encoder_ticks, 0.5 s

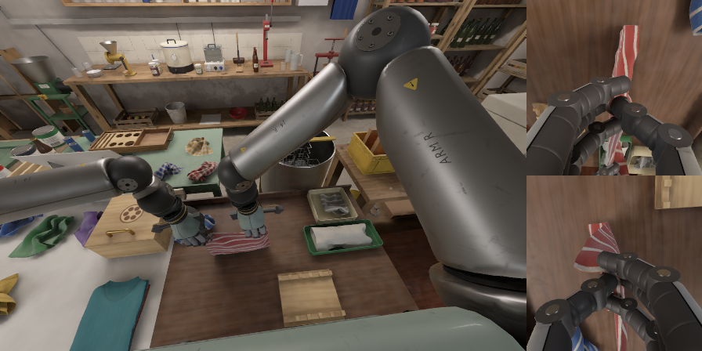R joints 119 -4 -129 112 -51 16 19, 412 -17 220, 1 -14 -99, -100 0 -1, 0, tips 0 -6 145, 23 -5 144, 0 10 150, -23 -6 144. L joints 87 53 -96 128 -71 -3 -16, 405 159 220, 0 -23 -97, 100 0 0, 0, tips 0 6 145, 23 5 144, 0 -10 150, -23 3 145. Torso joints 852. Base. Camera 135 -7 780, 68 -8 -73, -11 -99 0
3404,2005,584,3322,1468,2231,2267,0,0,-6,145,23,-5,144,0,10,150,-23,-6,144,3043,2647,955,3502,1235,2019,1866,0,0,6,145,23,5,144,0,-10,150,-23,3,145,852,0,0,2048

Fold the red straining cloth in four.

3357,1983,576,3351,1473,2168,2312,0,0,4,140,23,-5,144,0,-5,144,-23,-5,144,2991,2663,931,3541,1265,1946,1869,0,0,-5,140,23,5,144,0,5,144,-23,5,144,852,0,0,2048
